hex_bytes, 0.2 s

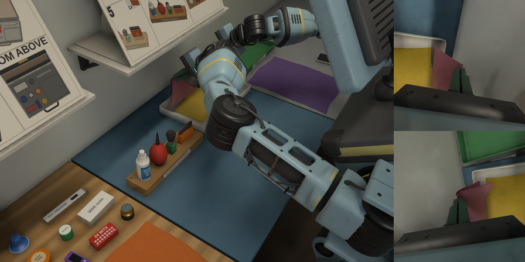R 72 657 1173, -63 65 42, 54 76 -37, 2. L -41 652 997, -63 64 43, -54 -77 35, 2. Base. Camera 1574, 2 66 75, 100 -3 0

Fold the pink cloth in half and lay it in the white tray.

800800800800800800FFF800800800800800800FFF800800800
